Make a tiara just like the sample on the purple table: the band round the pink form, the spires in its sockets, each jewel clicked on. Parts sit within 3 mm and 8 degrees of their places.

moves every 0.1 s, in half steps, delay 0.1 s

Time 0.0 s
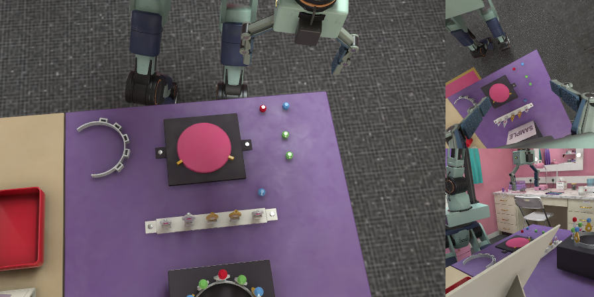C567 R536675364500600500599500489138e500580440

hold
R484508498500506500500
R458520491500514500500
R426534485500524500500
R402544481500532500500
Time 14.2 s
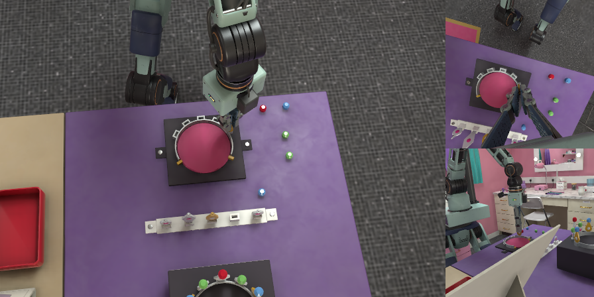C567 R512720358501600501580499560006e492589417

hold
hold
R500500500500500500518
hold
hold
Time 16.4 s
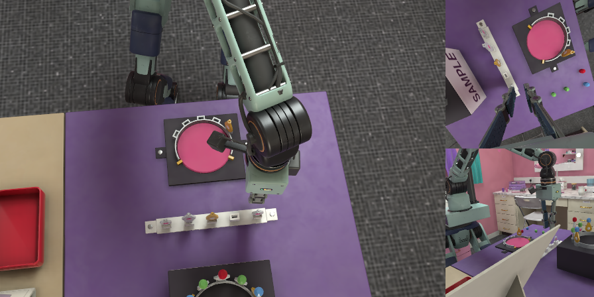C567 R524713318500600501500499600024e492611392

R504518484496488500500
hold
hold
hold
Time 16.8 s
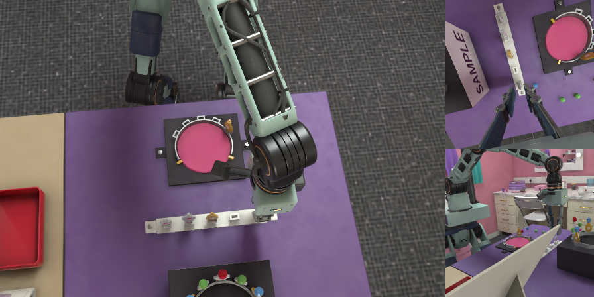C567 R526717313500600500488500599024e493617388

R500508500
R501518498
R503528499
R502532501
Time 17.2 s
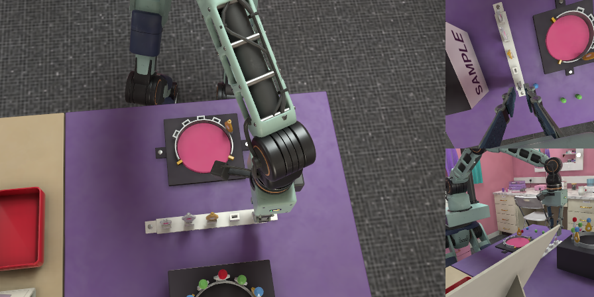C567 R526719313500600500488500599024e493617388

R499528502
R498518499
hold
R500502500
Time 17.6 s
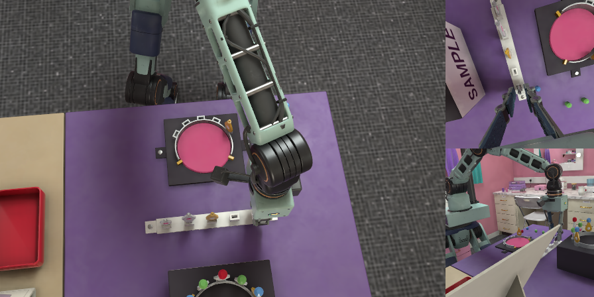C567 R526725313500600500488500599024e493620386

R500500500500500500476
hold
hold
hold
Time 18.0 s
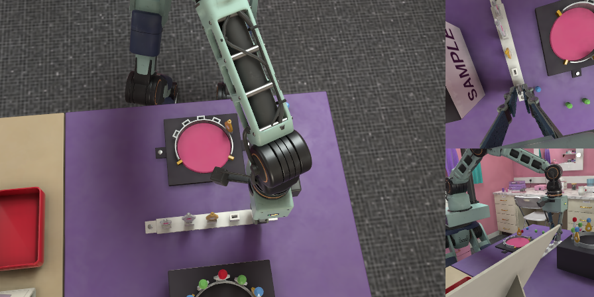C567 R526725312500600499488500599011e493620386

hold
hold
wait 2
R500484500
R498468506500502500500
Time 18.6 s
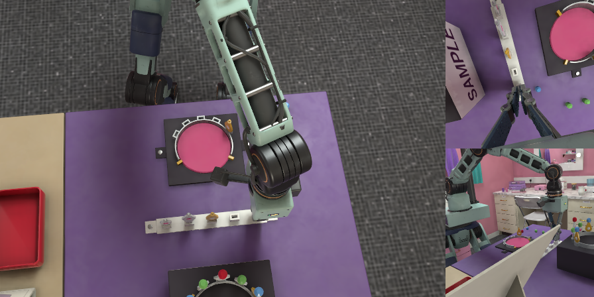C567 R526725312500600499488500599006e493620386

R488450530500508500500
R478438558500516500500
R468432584502524501500
R458438602503530499500
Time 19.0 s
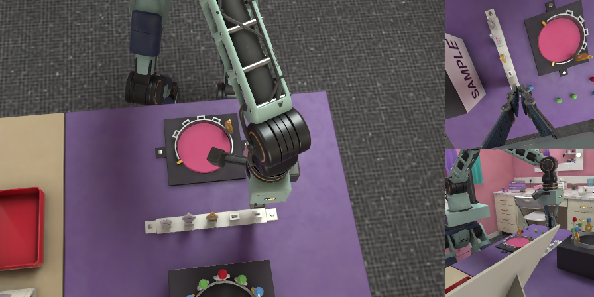C567 R523715319500600499494501600006e491610393

R455450611503534499500
R453462615504534500500
R452486617504534502500
R455512611504534502500
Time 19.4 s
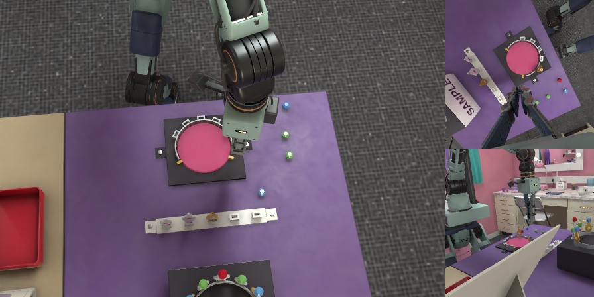C567 R514704342500600498519502598006e487591415

R463546591504528500500
R475572561504518500500
R487572531502510501500
R497550512
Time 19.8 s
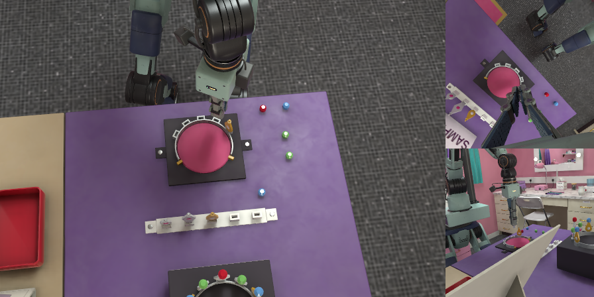C567 R506712362500600500538500592006e486585425

R498526504
hold
hold
hold
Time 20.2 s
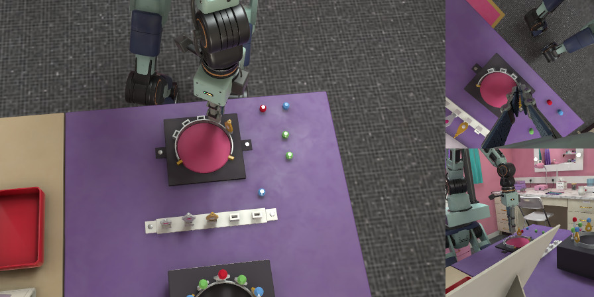C567 R505719363500600500539500592006e486587422

hold
R502504501
R502506501
R500508500
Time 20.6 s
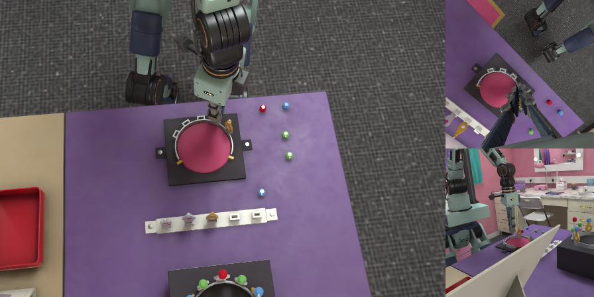C567 R506720363500600500539500592006e486587421

R500508500
R500508500
R500508500
R500510500
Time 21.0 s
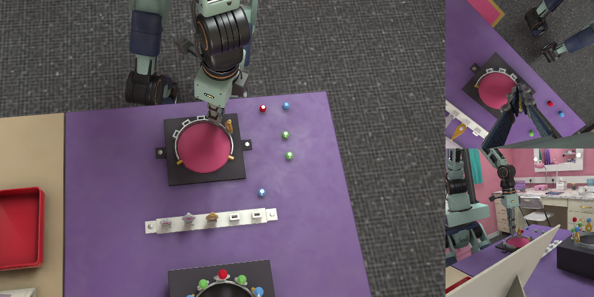C567 R506721363500600500539500592006e486587420

R500510500
R500508500
R500506500
hold
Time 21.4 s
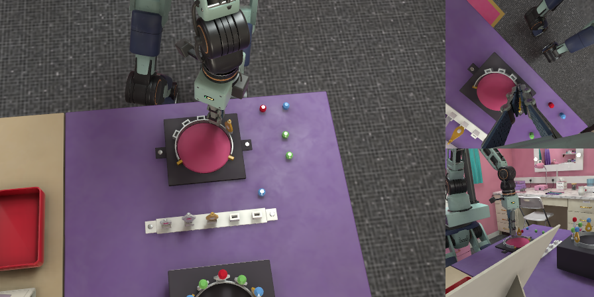C567 R506723363500600500539500592006e486588419

hold
R500500500
hold
R500500500500500500518
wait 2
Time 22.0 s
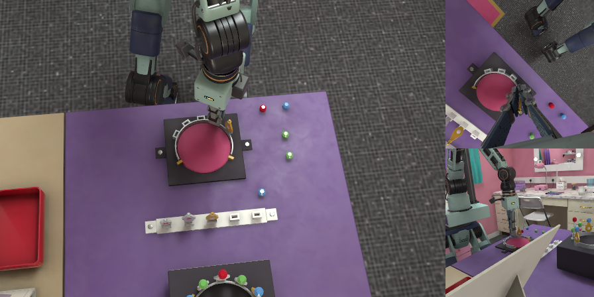C567 R506724363500600500539500592011e486588419

hold
hold
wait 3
R497474497
R495446487500496500500
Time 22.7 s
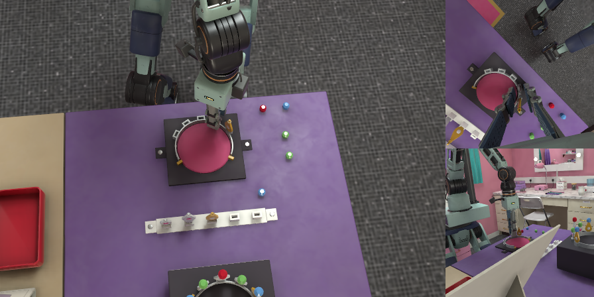C567 R506724363500600500539500592024e486588419

R481434457500488500500
R468438424501480498500
R458450401503474499500
R453466392502472501500
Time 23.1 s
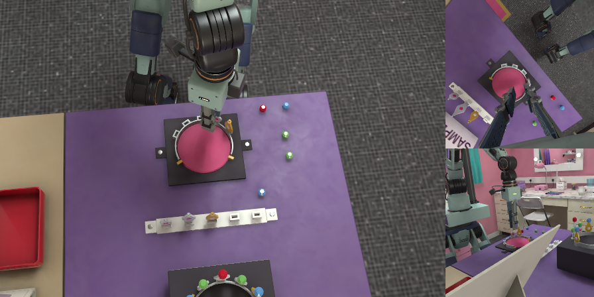C567 R502711354500600499532500595024e484587422

R452484390500470500500
R449494386498470499500
R450506389498470499500
R453518392497472501500
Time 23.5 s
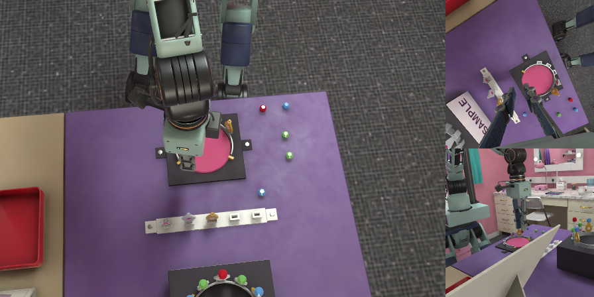C567 R490706327501600501507499600024e475601403

R459534405497476501500
R468546424497480501500
R480546453497488501500
R491540479497494501500
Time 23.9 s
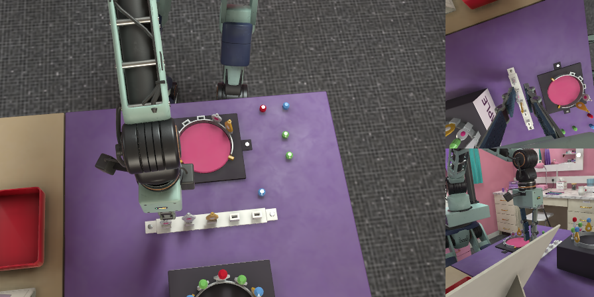C567 R482712310501600501491499600024e473614392

R498524495
hold
hold
hold
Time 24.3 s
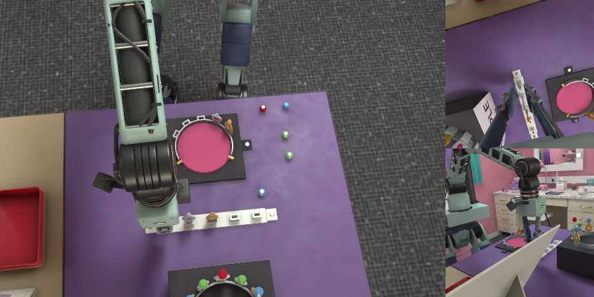C567 R481717308500600501488499599024e473618390

R500508500
R500518500
R500528500
R500534500
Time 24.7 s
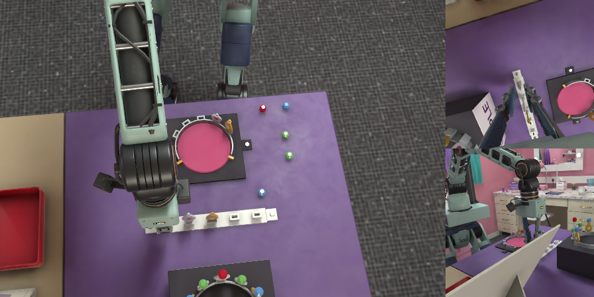C567 R481719307500600500489500599024e473619389

R500528500
R502516501
R502506501
R500502500
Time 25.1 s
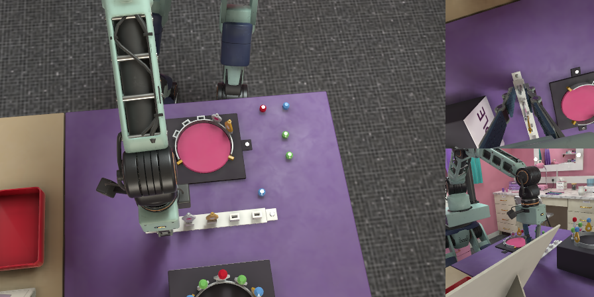C567 R481725308500600500489500599024e472621388

hold
R500500500500500500476
hold
hold
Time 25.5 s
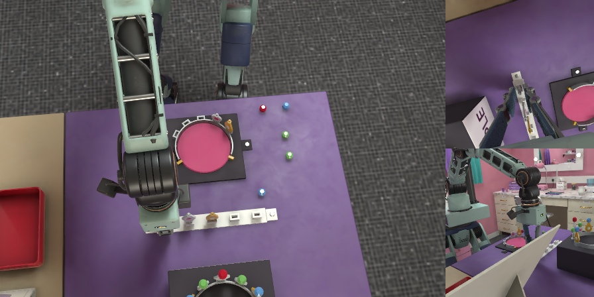C567 R481725308500600500488500599011e472621388

hold
hold
hold
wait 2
R500488500
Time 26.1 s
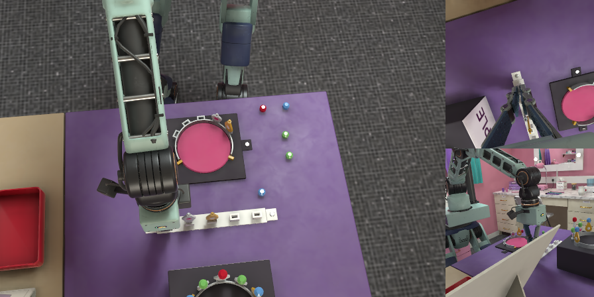C567 R481725308500600500488500599006e472621388

R500474504
R504462523500494500500
R507456546500486500500
R512462576500478500500
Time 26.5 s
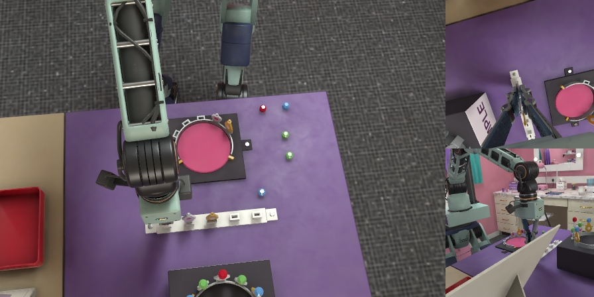C567 R482719311500600500485500599006e472617390

R516476597500472500500e485428567
R517488611502470501500
R518494613503468499500
R519502612503468499500
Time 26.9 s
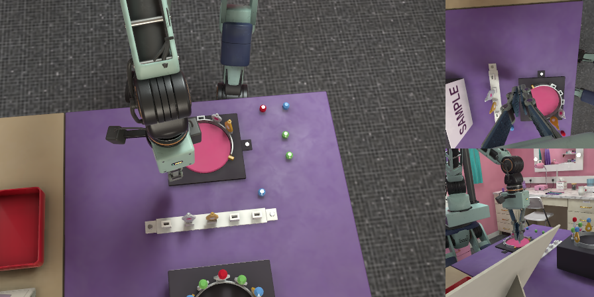C567 R485714332500600499465501594006e470601405

R517506611503468499500
R516512599503472499500
R514516581502476501500
R508520553502484501500
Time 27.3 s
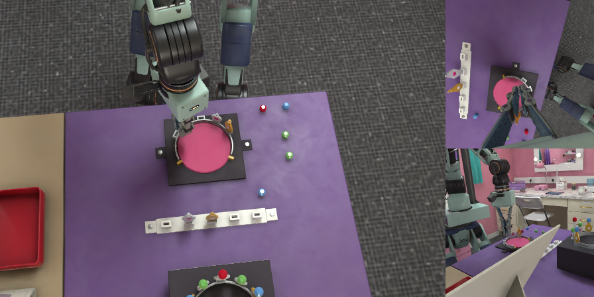C567 R489716355500600499445501583006e471590420

R505522530503492499500
R501516513
R500506504
hold
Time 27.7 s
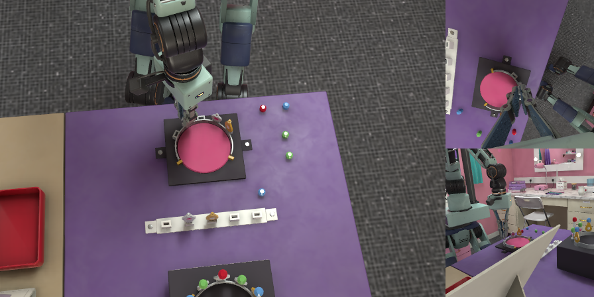C567 R490720361500600500440500580006e471589422

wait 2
R500502500
R499504502
R499506502
R500508500
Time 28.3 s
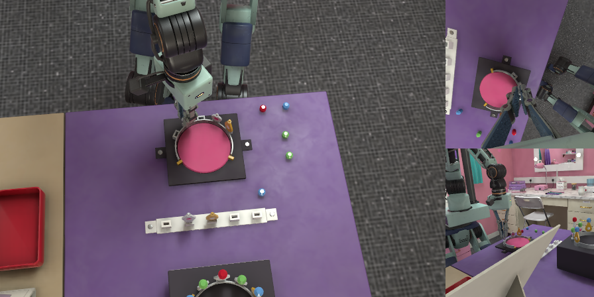C567 R490720361500600500440500580006e471589421

R500510500
R500508500
R500508500
R500510500
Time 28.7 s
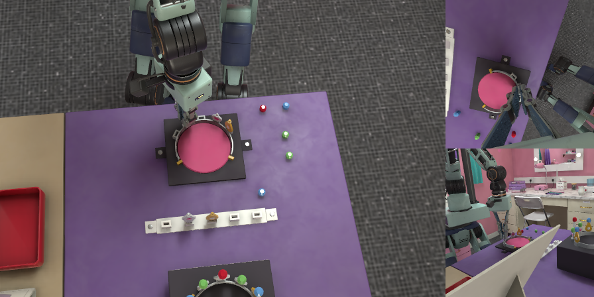C567 R490722362500600500440500580006e471590421

R500510500
R500508500
hold
hold
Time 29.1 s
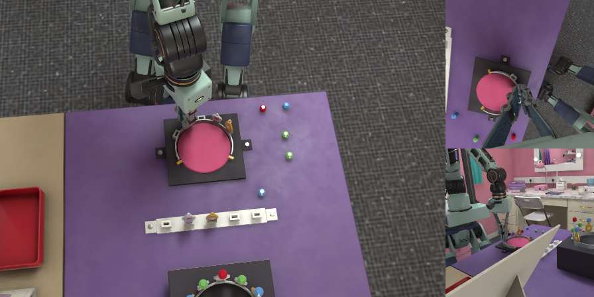C567 R490724361500600500440500580006e471591419

R500502500500500500518
hold
hold
hold
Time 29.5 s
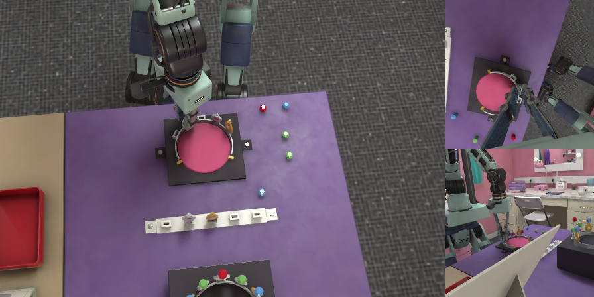C567 R490724362500600500440500580024e471591419

hold
hold
R502472494
R504442484499504502500
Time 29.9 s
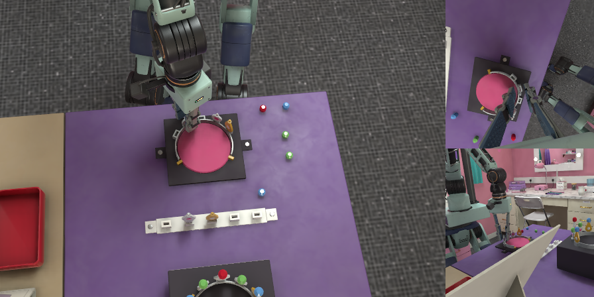C567 R490724362500600500440500580024e471591419

R513430451499516502500
R521436416500526500500
R530454391501532498500
R531472383501534498500
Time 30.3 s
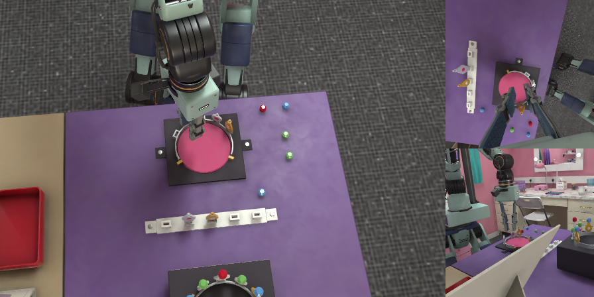C567 R493709348500600499452500588024e473589420

R532490379500534500500
R532502379500536500500
R530514389500532500500
R523524406497528501500
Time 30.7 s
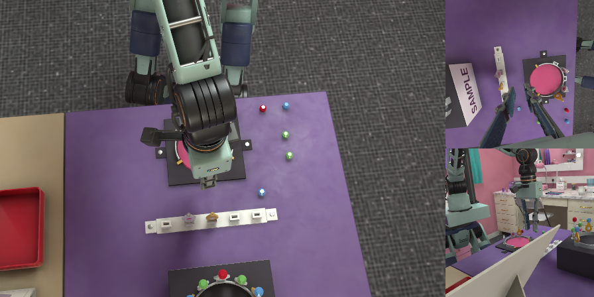C567 R501708320500600501479499598024e479606398

R517532433497520501500
R508534464497510501500
R503522486
hold
